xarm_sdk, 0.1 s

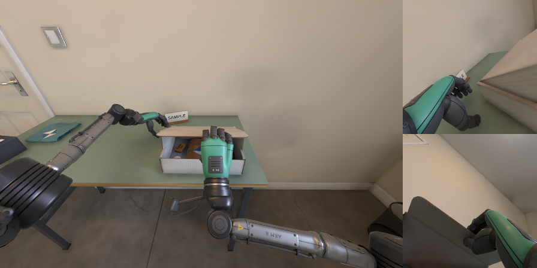R 540 -21 201, 99 -2 -10, 10 2 99, 0, tips 15 37 125, 21 51 124, 4 50 125, -13 50 122, -28 52 110. L 783 195 63, 18 -34 -92, -83 45 -33, 54, tips 15 -12 124, 21 -81 126, 4 -81 126, -13 -82 121, -28 -84 109. Base. Head 0 22. Camera 186 0 442, 83 0 -56, 0 -100 0
right.set_servo_cartesian([539.8, -20.6, 201.4, 96.0, 1.2, 89.1])
right.set_gripper_position(0)
right.move_thumb(14.8, 36.6, 124.5)
right.move_index(20.6, 51.4, 124.4)
right.move_middle(3.6, 50.0, 125.5)
right.move_ring(-13.3, 49.8, 122.2)
right.move_little(-28.3, 52.3, 109.7)
left.set_servo_cartesian([783.1, 194.5, 62.9, -160.1, -11.7, -122.8])
left.set_gripper_position(482)
left.move_thumb(14.8, -12.0, 124.2)
left.move_index(20.6, -81.3, 125.5)
left.move_middle(4.1, -81.5, 125.6)
left.move_ring(-12.6, -82.0, 121.4)
left.move_little(-27.7, -84.2, 109.3)
base.move(0.0, 0.0, 0.0)
head.move(0.1, 21.9)

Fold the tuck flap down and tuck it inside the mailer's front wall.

right.set_servo_cartesian([539.6, -20.9, 201.7, 95.8, 0.6, 89.0])
right.move_thumb(16.7, 50.9, 119.6)
right.move_index(20.5, 49.6, 123.7)
right.move_middle(4.2, 44.7, 122.7)
right.move_ring(-11.6, 42.7, 118.5)
right.move_little(-28.0, 49.7, 108.8)
left.set_servo_cartesian([784.9, 187.2, 61.3, -160.1, -11.6, -122.8])
left.set_gripper_position(481)
left.move_thumb(14.9, -11.9, 124.2)
left.move_index(20.6, -81.5, 125.5)
left.move_middle(4.1, -81.4, 125.5)
left.move_ring(-12.5, -81.9, 121.3)
left.move_little(-27.2, -83.8, 109.3)
base.move(-0.1, 0.0, 0.0)
head.move(-0.1, 22.0)
